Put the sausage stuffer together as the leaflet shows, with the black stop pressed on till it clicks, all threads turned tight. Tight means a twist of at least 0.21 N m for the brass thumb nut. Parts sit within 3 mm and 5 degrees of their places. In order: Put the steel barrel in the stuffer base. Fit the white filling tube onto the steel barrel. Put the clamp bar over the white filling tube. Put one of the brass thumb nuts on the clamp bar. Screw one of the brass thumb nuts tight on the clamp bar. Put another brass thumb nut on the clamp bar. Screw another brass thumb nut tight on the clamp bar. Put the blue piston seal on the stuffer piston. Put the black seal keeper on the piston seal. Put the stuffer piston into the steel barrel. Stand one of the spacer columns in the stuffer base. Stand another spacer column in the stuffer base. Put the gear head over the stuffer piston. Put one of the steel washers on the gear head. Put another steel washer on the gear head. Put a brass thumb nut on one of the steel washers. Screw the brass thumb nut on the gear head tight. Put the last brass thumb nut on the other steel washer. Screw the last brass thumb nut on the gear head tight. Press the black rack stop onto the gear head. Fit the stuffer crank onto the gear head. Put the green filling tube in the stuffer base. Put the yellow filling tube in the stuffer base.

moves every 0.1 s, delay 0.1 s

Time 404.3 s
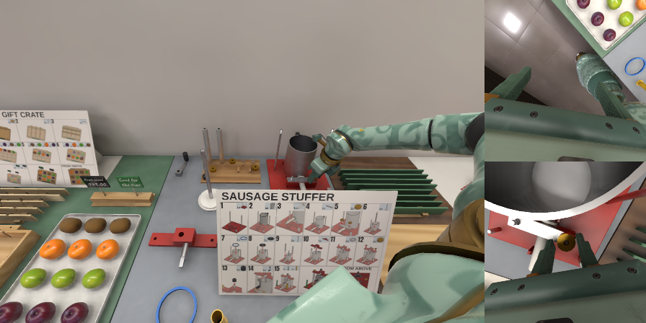C544 R566639373488597519570494571037e607546313 L371573230500600500587500549110e377542161

R500500500505445490500
R499499500503465494500
hold
R500500499500498500500
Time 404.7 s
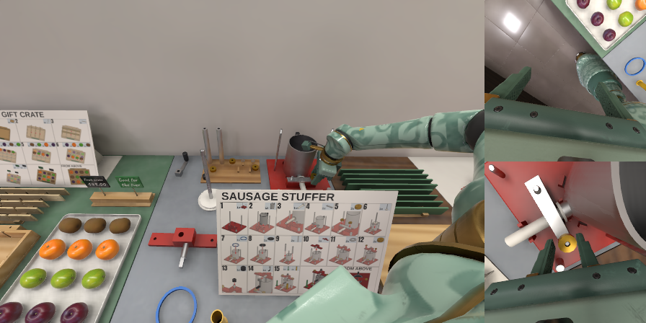C544 R566639373488597519524484596037e606545313 L371573230500600500587500549110e377542161

hold
R500500499500500500500
hold
R500500499500504501484
R500500499498524504500
R499500496494546508500
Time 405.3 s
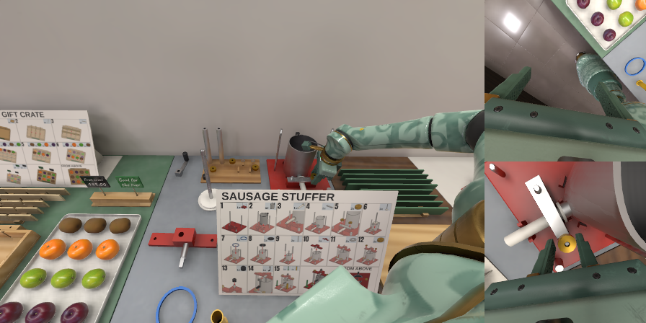C544 R566639374488597520530485594030e606545313 L371573230500600500587500549110e377542161

R499500496493557511500
R499501496493559512500
R499501496494559511490
R499501496493560511500
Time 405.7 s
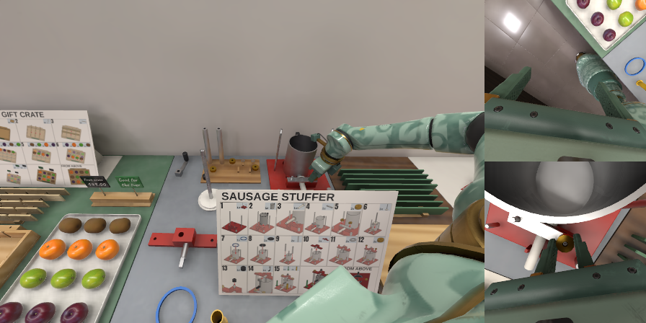C544 R566639374488597520590502544029e607546313 L371573230500600500587500549110e377542161

R499501496493560512500e500499500
R499500497494552512510e500498500
R499500497498512504507
R500499498502468495500
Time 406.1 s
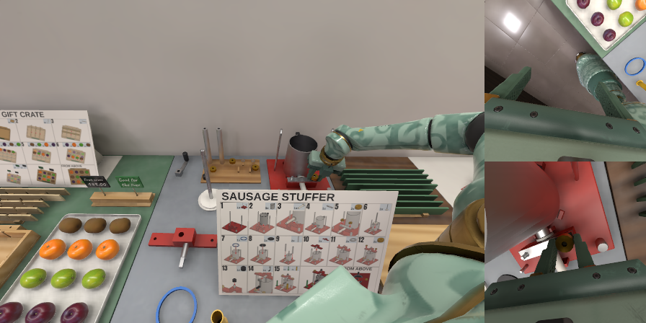C544 R566640373489597520594517471039e607546313 L371573230500600500587500549110e377542161

R500499500505445490500
R500499501506441490500
R500500500506441489500
R500500499506441489500
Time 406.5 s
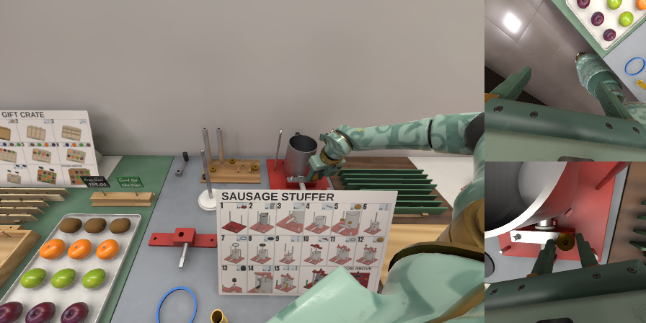C544 R566640373488597519589502545036e607546313 L371574230500600500587500549110e377542161

R500499499506440489500
R500499500505448491485e499496502
R499499500501489498500
R498500498496532506500
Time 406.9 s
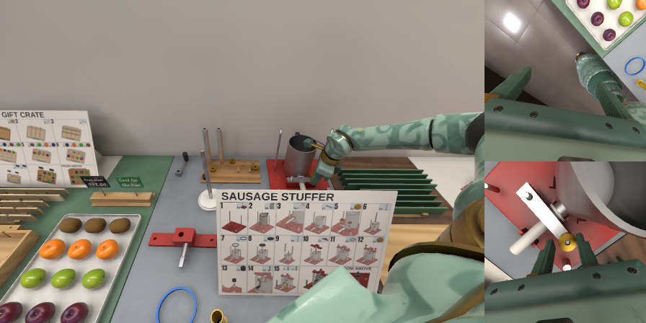C544 R567639373488597520535485593028e606545313 L371573229500600500587500549110e377542161

R498500496494554510500
R498501497493560512500
R498501497493560512492
R499501497493560512500
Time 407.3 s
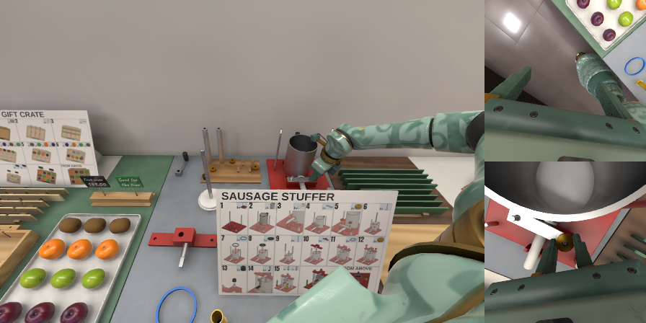C544 R567639373488597520590502544027e607546313 L371573230500600500587500549110e377542161

R499500497493560512500
R499500498494553511510e500499500
R499500498498513503509
R500499499503469495500
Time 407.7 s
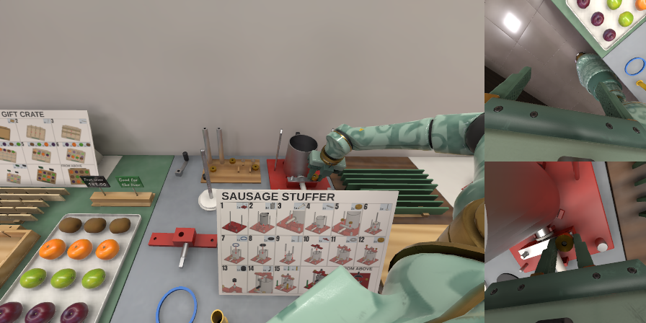C544 R566639373489597519594516472037e607546313 L371573230500600500587500549110e377542161

R500500499505446491500
R500500500506441490500
R500500500506441489500
R500499500506441489500
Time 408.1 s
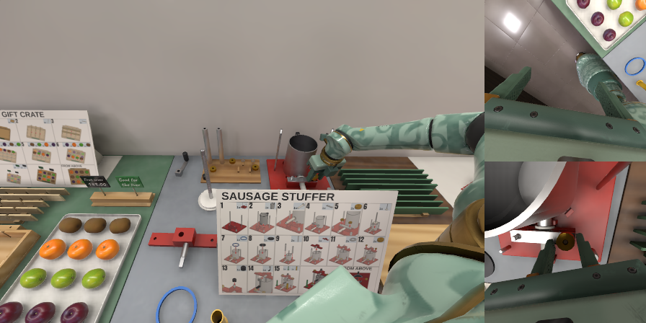C544 R566639373488597519589502545037e607546313 L371573230500600500587500549110e377542161

R500499500506441489500e498496503
R500499500505449491485
R499499500501489498500
R500500499497532506500
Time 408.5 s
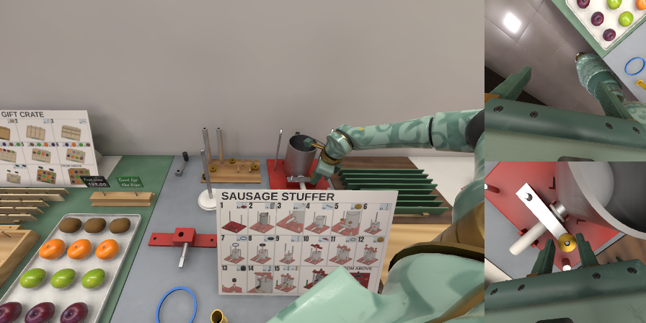C544 R566639374488597520535486593030e606545313 L371573229500600500587500549110e377542161

R499501496494554510500
R499501496493559512500
R499501496493561512500
R499501497493561511490
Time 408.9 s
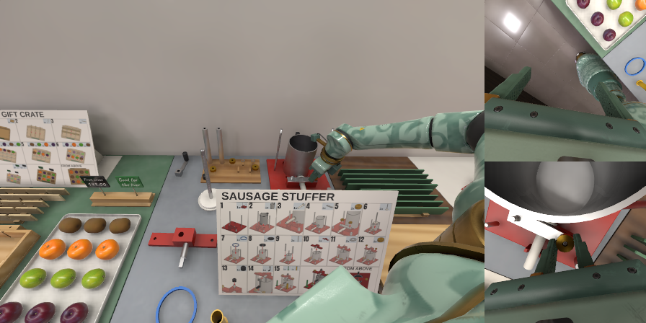C544 R567639373488597520589502545029e607546313 L371573230500600500587500549110e377542161

R499500497493560512500
R499500497494552511510e500499500
R499500497498513504507
R500500498502470496500
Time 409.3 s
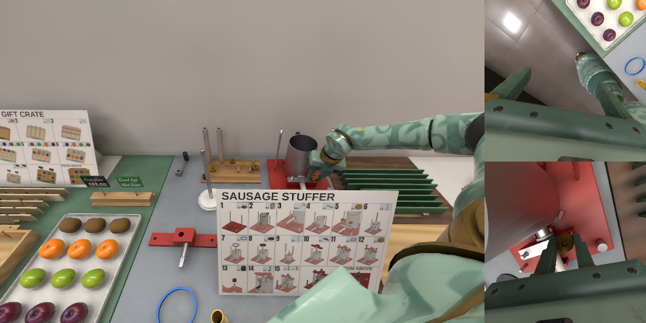C544 R566639373489598519595516472039e607546313 L371573230500600500587500549110e377542161

R500500499505446491500
R500499500506441489500
R500499500506441489500
R500499500506441489500
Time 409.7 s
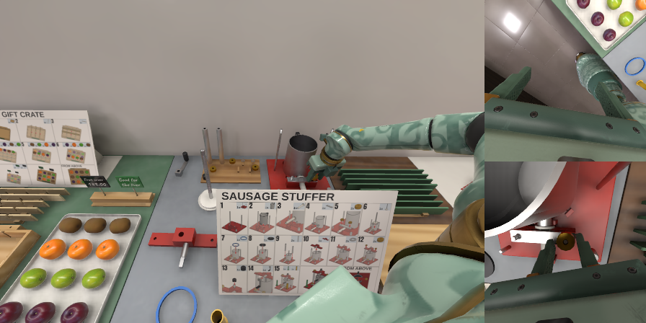C544 R566639373489597519589502545036e607546313 L371573230500600500587500549110e377542161

R500500500506441489500e498497503
R500500500505445490500
R499499500503465494500
R500499499501486498500
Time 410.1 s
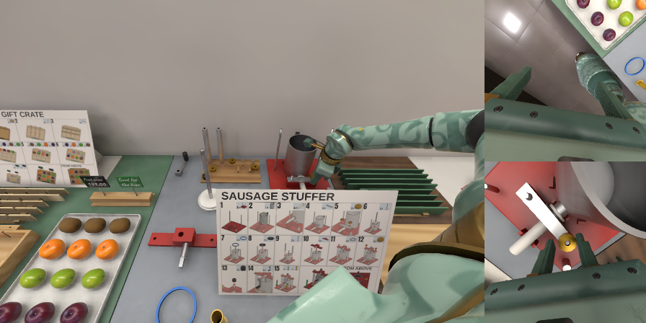C544 R566639373488597519529485594036e606545313 L371573229500600500587500549110e377542161

hold
hold
R500500499498525504485
R500500499495548508500
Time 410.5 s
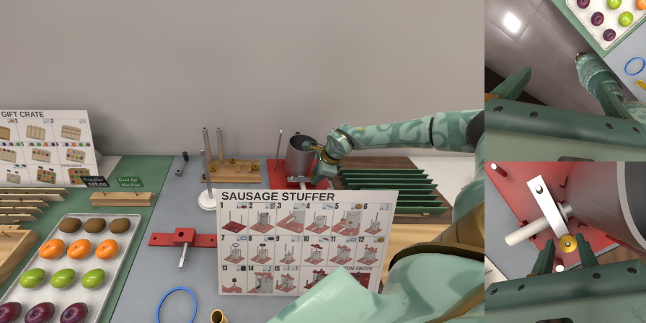C544 R566639373488597519527484595033e606545313 L371573229500600500587500549110e377542161

R500501496493558511500
R500501496493560512500
R500501496493560512492
R500501496493560511500e500499500
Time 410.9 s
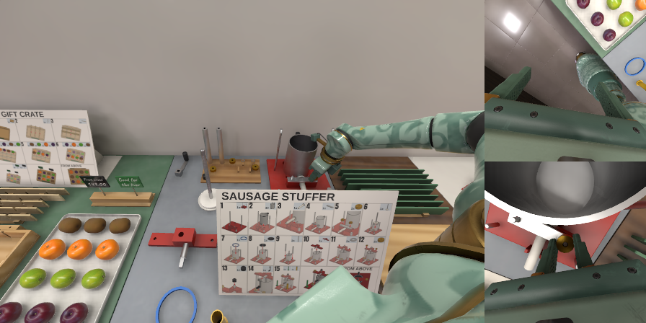C544 R566639374488597520590502544027e607546313 L371573229500600500587500549110e377542161

R499501496493560512500e499499501
R499500496494552511510
R499500496498512503509
R500499499503468495500
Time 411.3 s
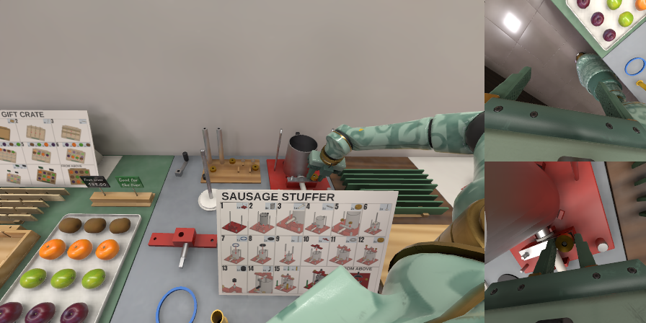C544 R566639373489597520594517471037e607546313 L371573230500600500587500549110e377542161

R500500501505446490500
R501500500506441489500
R500500500506441489500
R500499500506441489500
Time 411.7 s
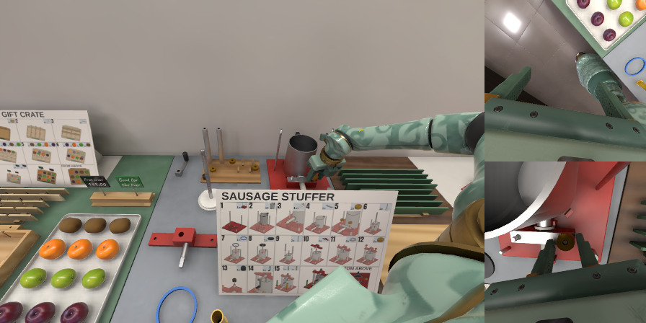C544 R566639373488597519589502545037e607546313 L371573230500600500587500549110e377542161

R500499500506441489500e498497503
R500499500505449491485
R499499500501488498500
R500500499496532506500
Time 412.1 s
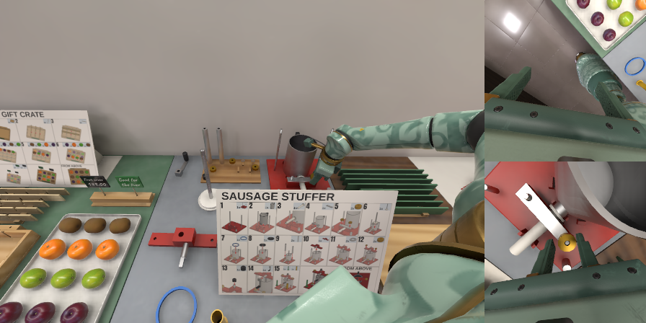C544 R567639374488597520535485592030e606545313 L371573229500600500587500549110e377542161

R499500496494554510500
R499501497493560511500
R499501497493561512500
R499501497493561512490
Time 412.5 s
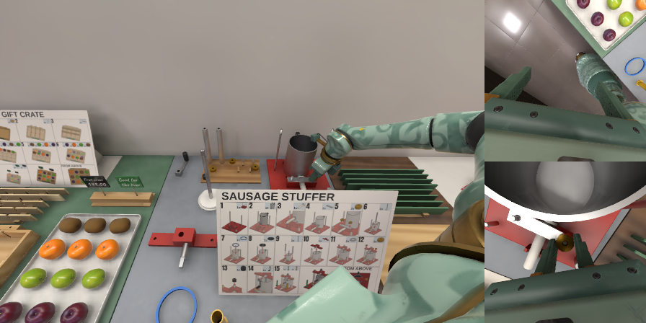C544 R567639373489597520590501545029e607546313 L371573230500600500587500549110e377542161

R499501497494560512500
R499500497494553511510e500498500
R499500498498513504507
R500500498502469496500
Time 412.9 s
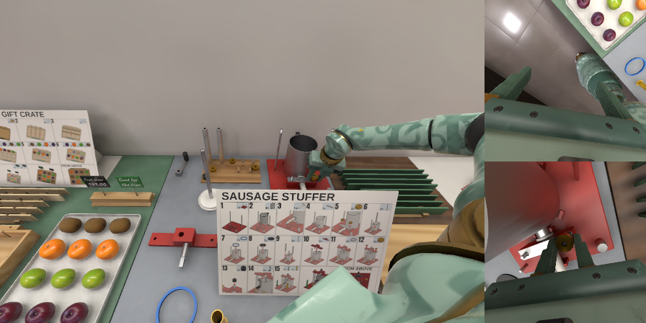C544 R566639373489598519594516471039e606546313 L371573230500600500587500549110e377542161

R500500499505446491500
R500499500506441489500
R500499500506441489500
R500499500506441489500
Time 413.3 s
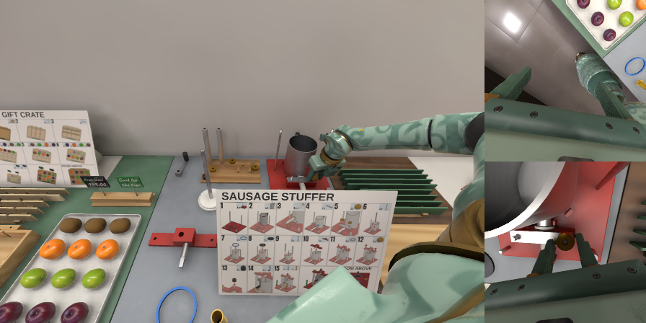C544 R566640373489597519589502545036e607546313 L371573230500600500587500549110e377542161

R500500499506441489500
R500500499505449491485e499497502
R500500500501489498500
R499499499496532506500
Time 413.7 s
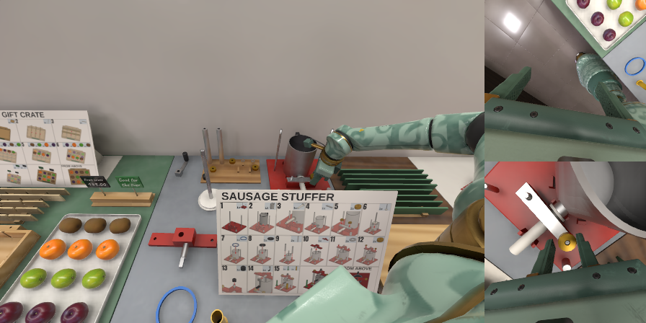C544 R567639374488597520535485593029e606545313 L371573229500600500587500549110e377542161

R499500496494555510500
R499500496494560511500
R499501496494560512492
R499501496493560512500
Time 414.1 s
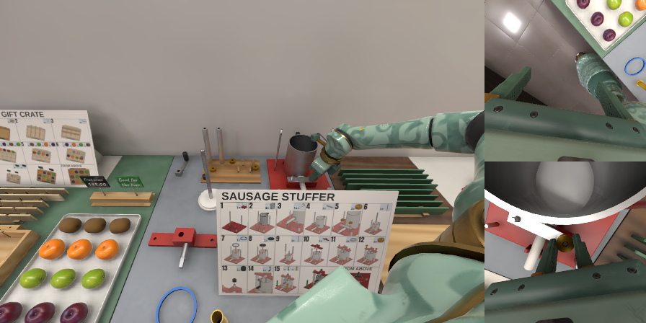C544 R566639374489597520590501544027e607546313 L371573230500600500587500549110e377542161

R499501496492560512500
R499501496493553511510e499499501
R499500497498512504509e500497500
R500499498503469496500
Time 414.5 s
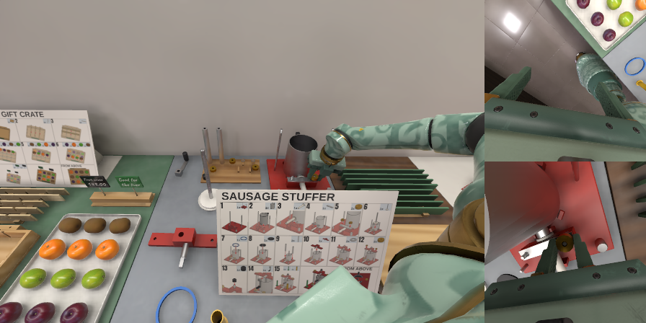C544 R566639373489598519594516471037e607546313 L371573230500600500587500549110e377542161

R500500500505446490500
R500500500506442489500
R500500500506441489500
R501500499506440489500
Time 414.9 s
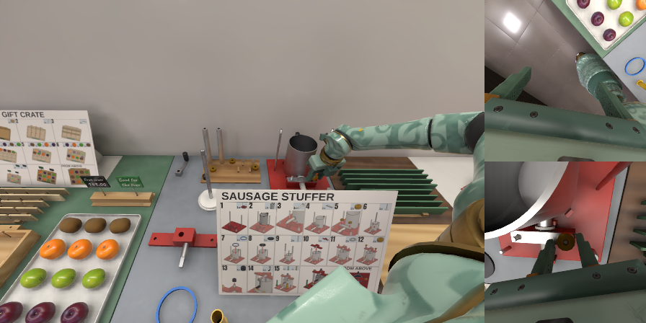C544 R566639373488597519590502545037e607546313 L371573230500600500587500549110e377542161

R500500500506441489500
R500499500505445490500e498497503
R499499500503464493500
hold
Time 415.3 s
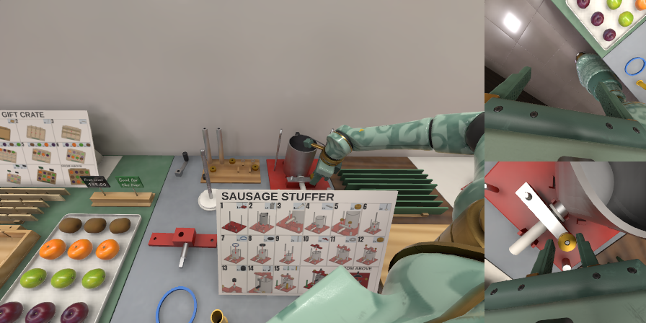C544 R566639373488597519529485594037e606545313 L371573230500600500587500549110e377542161

hold
hold
R500500499498524505484
R500500499495548510500
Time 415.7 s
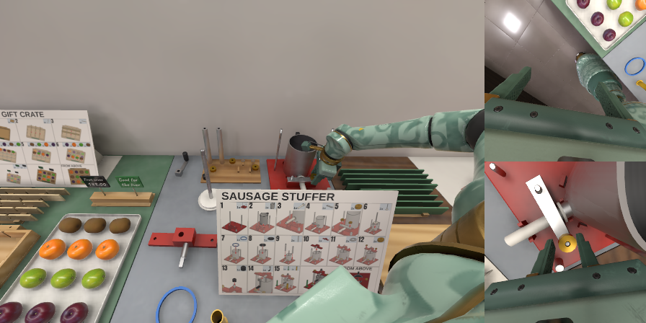C544 R566639373489597519527484595036e606545314 L371573230500600500587500549110e377542161

R500500496493559512500
R500500496493559511500
R500501496493559511500
R500501496493559511490
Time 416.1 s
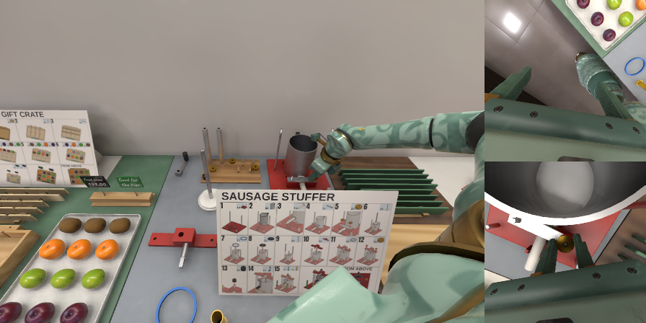C544 R566639374488597520590502544029e607546313 L371573229500600500587500549110e377542161

R499500496493560512500e500499500
R499500496493555512510e500498500
R499499497496529507507
R500499499500499500500
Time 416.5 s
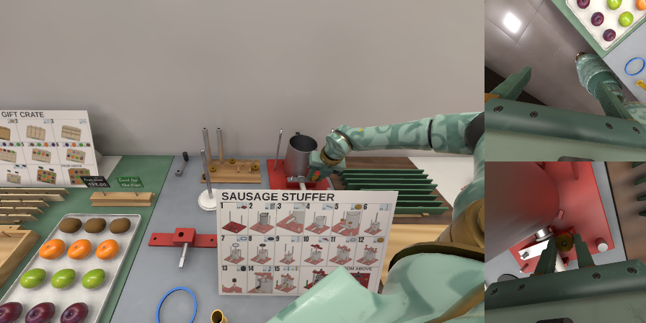C544 R566640373488597519593518467038e607546313 L371573230500600500587500549110e377542161

R500500500502483497500
R500500500502480497500
R501499500502480497500
R501499500502478496500
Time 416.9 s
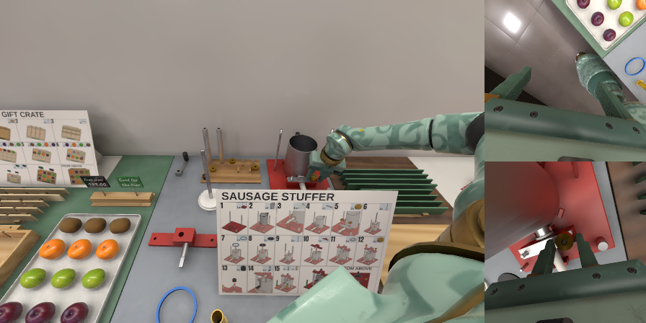C544 R566639373488597520598514489036e607546313 L371573230500600500587500549110e377542161

R500500500503465493500
R499500500505450490500
R500500500506443489500
R500499499506441489500
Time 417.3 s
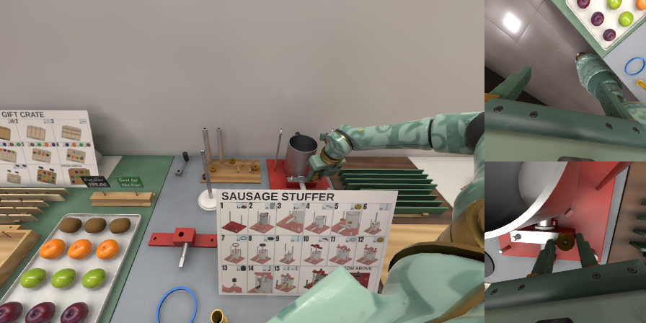C544 R566639373488597519589502545036e607546313 L371573230500600500587500549110e377542161

R500499499506441489500
R500499500505449491485e498497503
R499499500501489498500
R497500497496532507500
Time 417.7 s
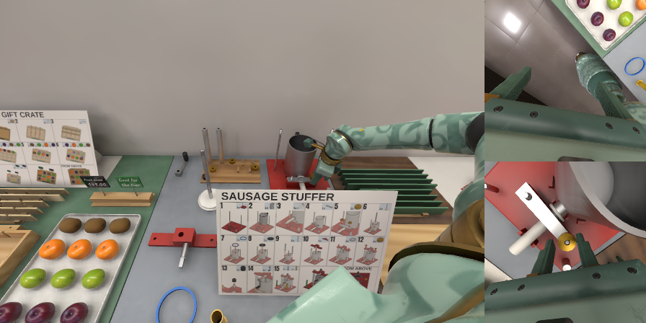C544 R567639373488597519535486593029e606545313 L371573229500600500587500549110e377542161

R497500497495555511500
R498500497494559512500
R498500498493560512492
R498500498493560512500
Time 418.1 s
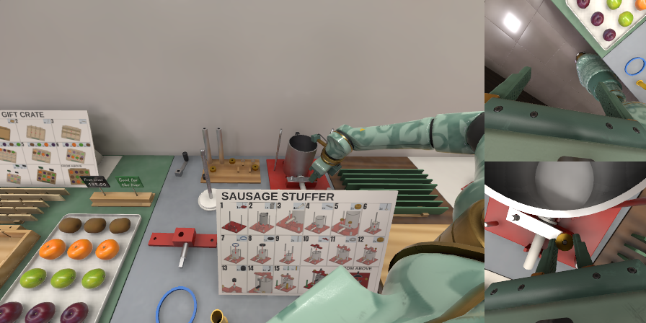C544 R567639373488597520590502544027e607546313 L371573230500600500587500549110e377542161

R498501499493560512500
R499500499494555512510e500499500
R499500499497528507509
R500500499500499501500
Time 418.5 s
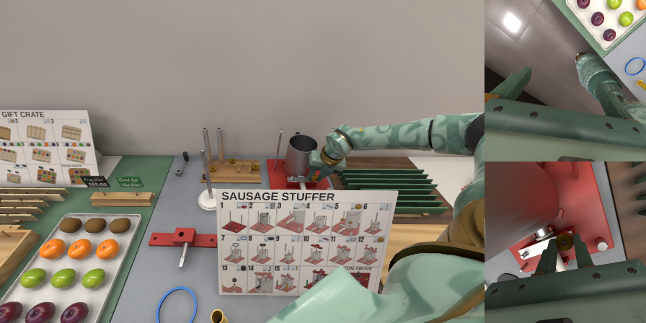C544 R566639373489597519593517467037e607546313 L371573230500600500587500549110e377542161

R500500499501484497500
R500499500502480496500
R500499500502480497500
R500500500502478496500
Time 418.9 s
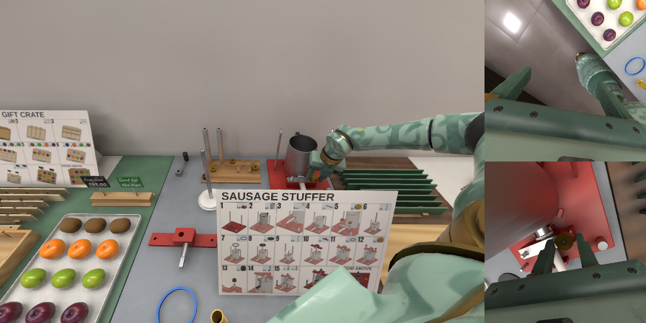C544 R566639373488597519598514489037e607546313 L371573230500600500587500549110e377542161

R500500500504465493500
R500500500505450491500
R500499500506443490500
R500499500506441489500
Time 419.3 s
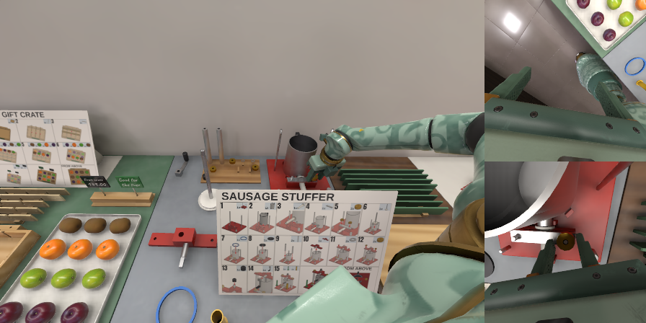C544 R566639373488597519589502545037e607546313 L371573230500600500587500549110e377542161

R500500499506441489500e498496503
R500500500505449490485
R499499500501488498500
R498500497496531506500
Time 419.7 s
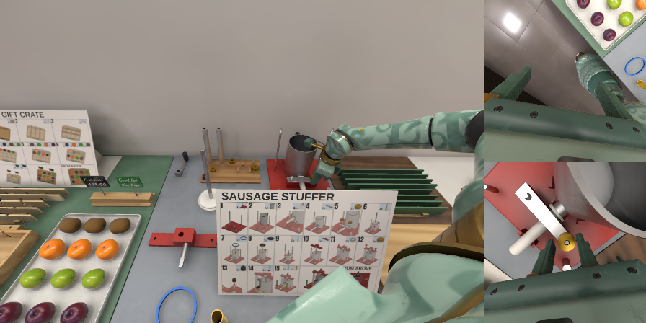C544 R567639373489597519535486593030e606545313 L371573229500600500587500549110e377542161

R498500497495555511500
R498500497494560512500
R498500497493560512490
R498501498493560512500
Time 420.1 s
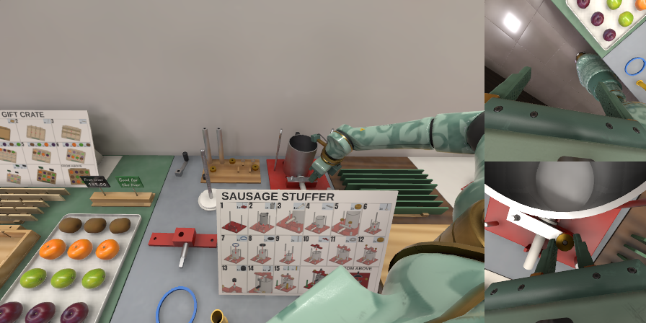C544 R567639373488597520590501544029e607546313 L371573230500600500587500549110e377542161

R499500498493561512500
R499500498494553512510
R499500498498512504507e501498499
R500499499503471496500
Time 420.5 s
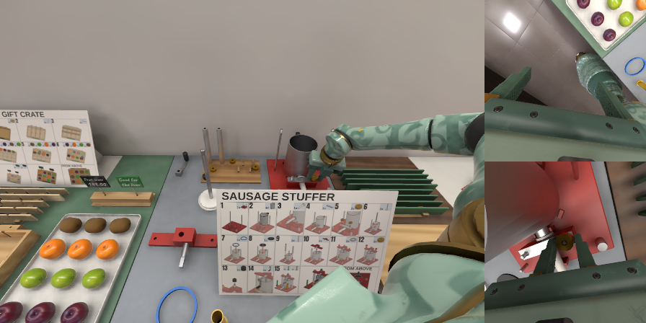C544 R566639373489597519594517471039e607546313 L371573230500600500587500549110e377542161

R500499500504462493500
R500500500503472495500
R500500500502479496500
R500500500502480497500
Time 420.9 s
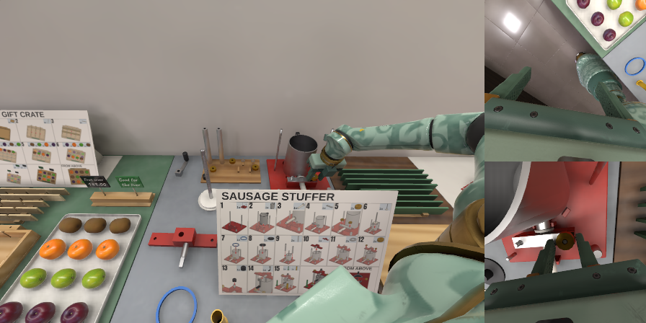C544 R566639373488597519598508518036e607546313 L371573230500600500587500549110e377542161

R500499500502481497500
R500499500502478496500
R500499500504465493500
R500500500505450490500e499497501
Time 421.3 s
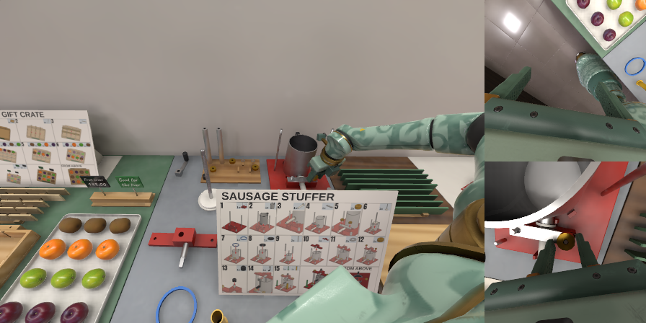C544 R566639373488597519588501548036e607546313 L371573230500600500587500549110e377542161

R500500499506443489500
R500500500506445490500
R501500499503465494500
R500500499501487498500
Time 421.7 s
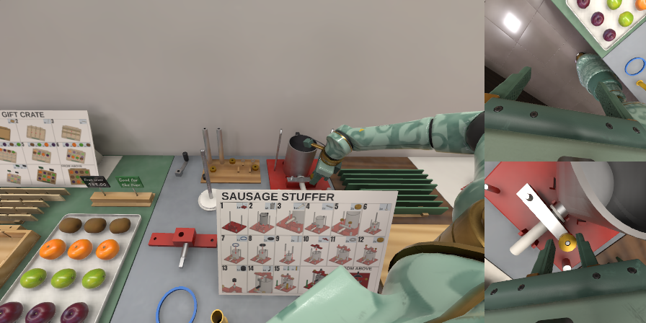C544 R566639373488597520529484594036e607545313 L371573230500600500587500549110e377542161

R499499499500498499500
hold
hold
R500500499
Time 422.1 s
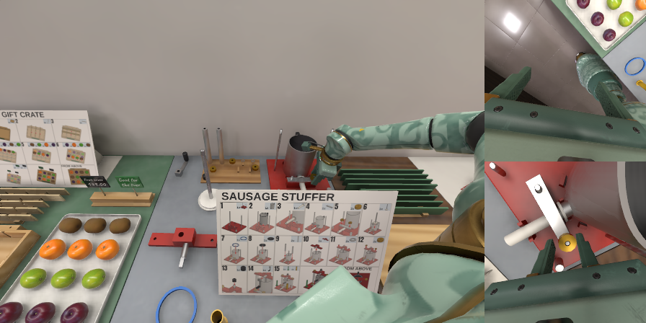C544 R566639373489597519524484596037e607545313 L371573230500600500587500549110e377542161

R500500499499507502485
R500500499497529506500
R499501496494549510500
R500501496494558511500e501499499
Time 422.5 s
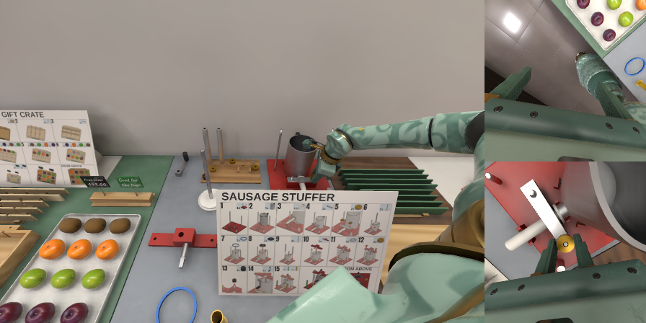C544 R566639373488597520549489586028e607546313 L371573230500600500587500549110e377542161

R500501496493559511492e500498500
R500501496492560511500
R500501496492561512500
R499501496493560512500
